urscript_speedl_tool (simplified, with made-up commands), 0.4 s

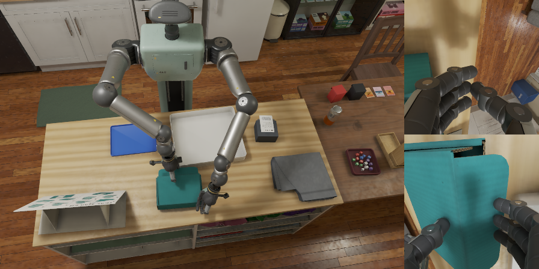R -79 1438 589, 13 98 -13, -12 14 98, 55, tips 0 -37 145, 23 36 147, 0 35 146, -23 36 147. L 67 1501 423, -29 87 -39, 12 -37 -92, 0, tips 0 7 145, 23 -3 146, 0 -7 148, -23 -6 146. Base. Camera 1584, 4 87 49, 100 -4 0

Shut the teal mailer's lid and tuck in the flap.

right: speedl(in_tool([0.000, 0.000, 0.000, 0.00, 0.00, 0.00]), a=5)
right: rq_move(147)
right: set_thumb([0.000, 0.000, 0.000])
right: set_index([0.000, 0.000, 0.000])
right: set_middle([0.000, 0.000, 0.000])
right: set_ring([0.000, 0.000, 0.000])
left: speedl(in_tool([-0.048, -0.037, 0.025, 0.00, 0.00, 0.00]), a=5)
left: rq_move(254)
left: set_thumb([0.000, 0.000, 0.000])
left: set_index([0.000, 0.000, 0.000])
left: set_middle([0.000, 0.000, 0.000])
left: set_ring([0.000, 0.000, 0.000])
set_base([0.000, 0.000, 0.000])
